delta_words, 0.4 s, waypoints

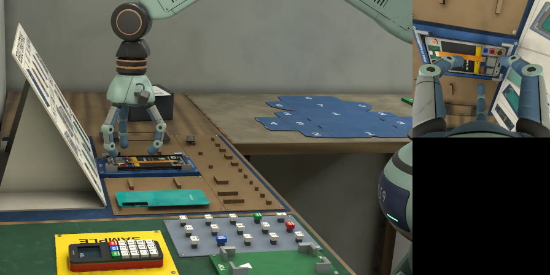R -132 393 1336, 2 100 -5, -99 2 15, 73, tips 0 -44 146, 39 23 147, -39 22 146. Base. Camera 435, 1 26 96, 100 -6 0

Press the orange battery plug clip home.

R right 14 up 5 near 27 tipnear 6 ccw 7 tipright 3 open 2t500498501i501500500m499500500 B500501500
